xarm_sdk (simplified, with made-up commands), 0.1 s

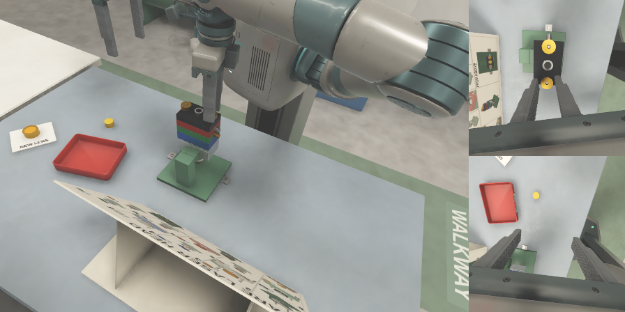R 425 -163 1119, 0 0 -100, -94 -35 0, 100. L 411 129 1070, 0 0 -100, -88 -47 0, 31. Camera 791 497 1495, -54 -41 -73, -68 73 9
right.set_servo_cartesian([425.2, -163.4, 1118.5, -180.0, 0.3, -69.6])
right.set_gripper_position(664)
left.set_servo_cartesian([410.5, 128.7, 1070.2, -180.0, 0.1, -61.9])
left.set_gripper_position(208)

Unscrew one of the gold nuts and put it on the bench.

right.set_servo_cartesian([425.2, -163.3, 1118.5, -180.0, 0.3, -69.6])
left.set_servo_cartesian([410.6, 128.6, 1069.4, -180.0, 0.1, -96.4])
